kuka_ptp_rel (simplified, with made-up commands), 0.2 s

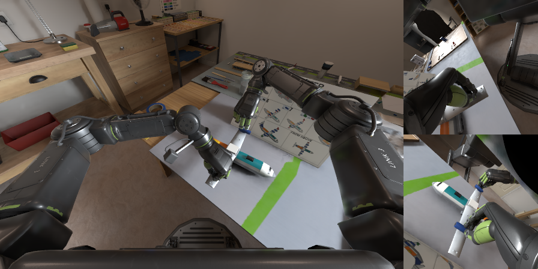R joints 85 27 -82 55 116 -110 -113, 506 -186 116, 0 -1 -100, -84 54 0, 0, tips 15 36 124, 24 51 125, 7 52 125, -10 40 66, -22 39 59. L joints 75 23 -81 113 100 -67 -36, 292 -46 93, 0 0 -100, 53 85 0, 0, tips 15 -42 124, 24 -50 125, 6 -50 125, -10 -42 60, -21 -40 55. Torso joints 275. Base. Head 0 49. Camera 100 -1 532, 65 0 -76, 0 -100 0

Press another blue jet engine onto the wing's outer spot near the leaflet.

R: GRIP(0.0)
R: SET_thumb({thumb_x 0.0, thumb_y 2.0, thumb_z 0.0})
